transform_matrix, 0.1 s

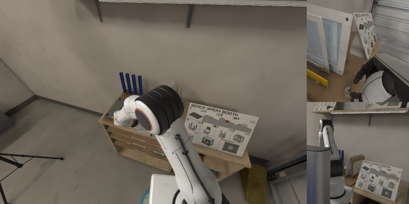R 512 228 84, 40 -5 -92, -12 -99 0, 11, tips 21 42 177, 28 88 178, 3 62 106, -14 57 94, -30 56 85. Base. Camera 23 165 821, 72 6 -70, 8 -100 0
matrix: 0.909 -0.121 0.399 0.512 -0.109 -0.993 -0.052 0.228 0.403 0.004 -0.915 0.084; gripper: 0.011; thumb: 0.021 0.042 0.177; index: 0.028 0.088 0.178; middle: 0.003 0.062 0.106; ring: -0.014 0.057 0.094; little: -0.030 0.056 0.085
base: 0.000 0.000 0.000

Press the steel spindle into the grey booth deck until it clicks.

matrix: 0.907 -0.121 0.403 0.516 -0.107 -0.993 -0.056 0.228 0.407 0.008 -0.913 0.085; gripper: 0.012; index: 0.028 0.090 0.178; middle: 0.001 0.062 0.106
